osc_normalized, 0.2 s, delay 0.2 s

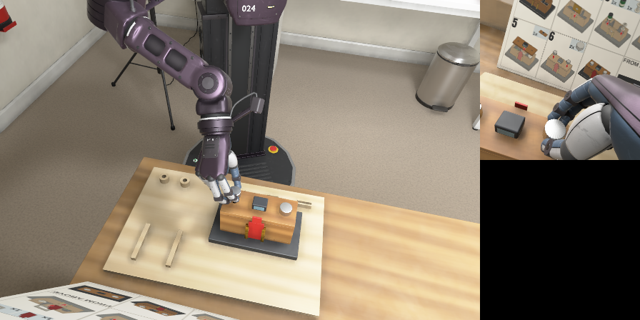R 633 -182 121, 23 34 -91, 84 -55 1, 18, tips 12 22 104, 20 52 106, 6 53 105, -8 36 48, -18 35 44. Camera 1034 -285 649, -66 18 -73, 23 97 4

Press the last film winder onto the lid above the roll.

[-0.001, -0.003, -0.028, 0.000, 0.000, 0.000, 0.91, 0.000, 0.000, 0.000, 0.000, 0.000, 0.000, 0.000, 0.000, 0.000, 0.000, 0.000, 0.000, 0.000, 0.000, 0.000]
